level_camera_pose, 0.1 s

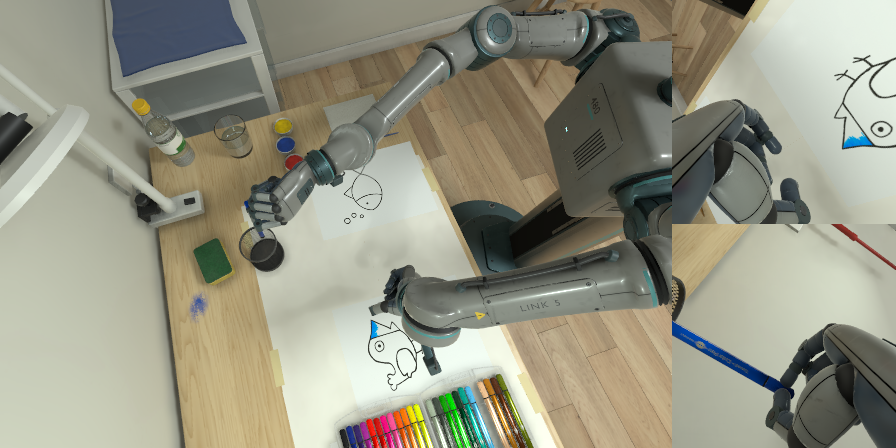R -188 546 248, -99 14 5, -7 -11 -99, 0, tips 19 38 104, 20 56 104, 7 33 70, -8 29 64, -17 31 57. L 65 683 97, -64 77 4, -69 -55 -47, 13, tips 17 -25 104, 17 -70 105, 6 -36 86, -9 -31 78, -19 -32 70. Camera 788, -4 93 36, 100 4 0
R453637312401514505493489401000t500500500i500500500m500500500r500500500l500500500 L516671274436577504431445453013t500500500i500500500m500500500r500500500l500500500

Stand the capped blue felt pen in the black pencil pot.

R453642311401513504494489401000t504520483i503484489r500500499 L516671274436577504431445453012
